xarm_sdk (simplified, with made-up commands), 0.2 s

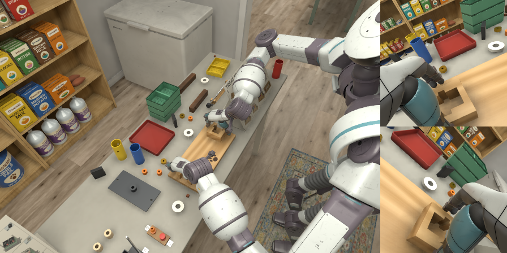R 559 -147 865, -5 -18 -98, 96 -29 0, 107, tips 22 -7 153, 30 118 157, 6 124 154. L 646 160 866, -5 -18 -98, -96 28 0, 108, tips 22 6 153, 30 -121 155, 6 -123 154. Base. Camera 400 717 1907, 22 -61 -76, -96 -28 -6
right.set_servo_cartesian([558.8, -147.0, 865.0, 179.9, 10.7, 73.0])
right.set_gripper_position(765)
right.move_thumb(21.7, -6.6, 153.4)
right.move_index(29.6, 118.4, 156.8)
right.move_middle(5.8, 123.6, 154.4)
left.set_servo_cartesian([646.2, 160.5, 866.0, -179.9, -10.6, -106.1])
left.set_gripper_position(773)
left.move_thumb(21.9, 6.5, 153.4)
left.move_index(29.8, -120.9, 155.0)
left.move_middle(5.9, -123.5, 154.4)
base.move(0.0, 0.0, 0.0)

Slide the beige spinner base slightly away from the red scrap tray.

right.set_servo_cartesian([557.9, -148.0, 853.0, 179.8, 10.6, 73.0])
right.set_gripper_position(724)
right.move_thumb(21.7, -2.6, 153.4)
right.move_index(29.9, 123.0, 154.4)
right.move_middle(5.8, 118.6, 154.4)
left.set_servo_cartesian([645.3, 158.5, 852.9, -179.7, -10.5, -106.1])
left.set_gripper_position(718)
left.move_thumb(20.9, 1.5, 153.4)
left.move_index(29.8, -116.9, 155.0)
left.move_middle(5.9, -118.5, 154.4)
